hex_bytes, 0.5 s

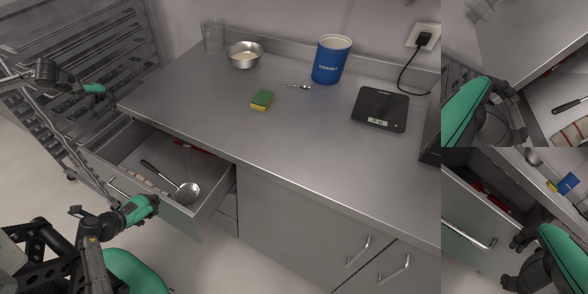R -281 714 362, 12 98 19, 52 -22 83, 45, tips 15 17 124, 23 77 126, 7 77 125, -10 41 66, -22 39 60. L -452 554 677, -5 100 -7, -53 -9 -84, 45, tips 15 -17 124, 24 -77 126, 7 -77 125, -10 -40 66, -21 -39 60. Base. Camera 885, -5 75 66, 100 7 0

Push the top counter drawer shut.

802A9E97A4B57FD7FA874800800800800800800800800800800800800800800800800800800800800800881800800800800800800800800800800800800800800800800800800
